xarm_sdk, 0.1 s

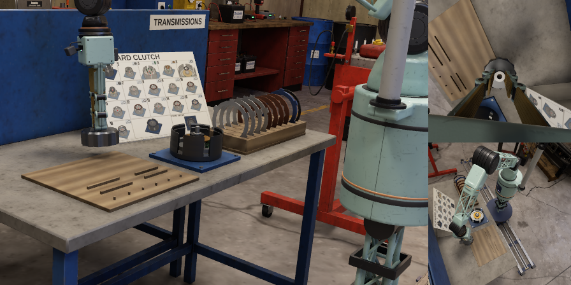R 724 468 102, -12 1 -99, 84 -53 -10, 31. Camera -522 1673 535, 55 -79 -27, -81 -59 8
arm.set_servo_cartesian([724.0, 467.6, 101.9, -174.1, 3.2, 58.4])
arm.set_gripper_position(148)

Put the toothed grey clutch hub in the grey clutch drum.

arm.set_servo_cartesian([689.9, 429.1, 131.6, -174.3, 3.7, 56.6])
arm.set_gripper_position(109)
